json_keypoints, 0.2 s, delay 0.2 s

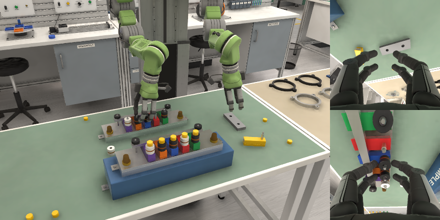R 443 -186 81, 4 -23 -97, 98 19 0, 30, tips 19 -24 146, 18 22 148, -18 27 147, -18 -27 147. L 479 178 114, 5 21 -98, -98 20 0, 34, tips 18 25 147, 18 -25 147, -18 -24 147, -18 25 147. Base. Camera 1384 -276 680, -84 16 -52, 19 98 0
{"right": {"points": [437.8, -158.5, 197.3, 418.5, -190.4, 80.6, 467.3, -181.1, 80.5], "thumb": [19.3, -23.6, 146.3], "index": [18.4, 22.1, 147.8], "middle": [-18.4, 26.9, 146.6], "ring": [-18.4, -26.8, 146.6]}, "left": {"points": [473.4, 152.5, 230.7, 452.4, 183.3, 113.5, 505.3, 172.4, 113.6], "thumb": [18.3, 25.1, 146.7], "index": [18.4, -24.9, 146.6], "middle": [-18.4, -24.4, 146.5], "ring": [-18.4, 25.0, 146.6]}, "base": [0.0, 0.0, 0.000]}

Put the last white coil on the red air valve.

{"right": {"points": [437.8, -158.4, 197.4, 415.6, -191.0, 80.7, 470.4, -180.6, 80.7], "thumb": [18.6, -27.4, 146.6], "index": [18.4, 24.3, 146.9], "middle": [-18.4, 26.9, 146.5], "ring": [-18.4, -26.0, 146.6]}, "left": {"points": [473.3, 152.4, 230.9, 452.3, 183.3, 113.7, 505.4, 172.3, 113.8], "thumb": [18.8, 24.6, 146.1], "index": [18.4, -25.2, 146.6], "middle": [-18.4, -24.8, 146.6], "ring": [-18.4, 24.7, 146.7]}, "base": [0.1, 0.2, 0.000]}
